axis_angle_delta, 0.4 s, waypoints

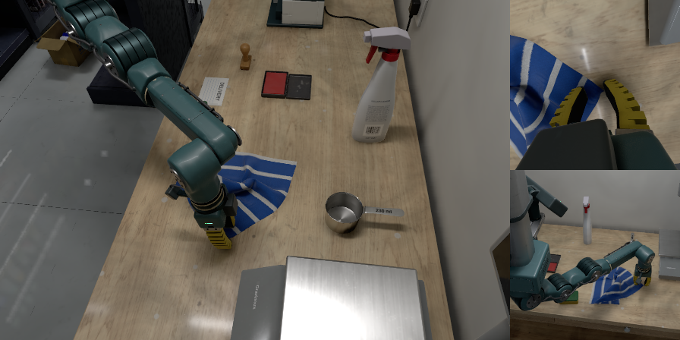R 439 -426 16, 16 1 -99, 3 -100 0, 32. Base. Camera 580 -823 747, -11 62 -78, 99 13 -4

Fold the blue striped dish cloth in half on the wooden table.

position: 0.0 0.0 -1.1; rotation: -0.75 -0.45 -0.49 0.1; gripper: 2.3
base: 0.0 0.0 0.0
